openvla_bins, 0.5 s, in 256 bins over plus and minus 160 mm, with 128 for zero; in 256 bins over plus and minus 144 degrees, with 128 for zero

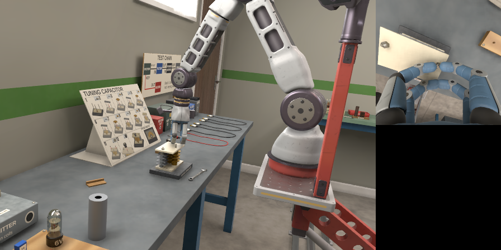R -40 71 1251, -11 97 22, -9 -23 97, 5, tips 19 -10 132, 18 10 132, -18 4 129, -18 -6 130. Base. Camera 442, 9 -97 -22

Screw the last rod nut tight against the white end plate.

128 128 128 128 127 128 20 128 119 132 127 141 135 128 138 133 128 117 133 128 128 128
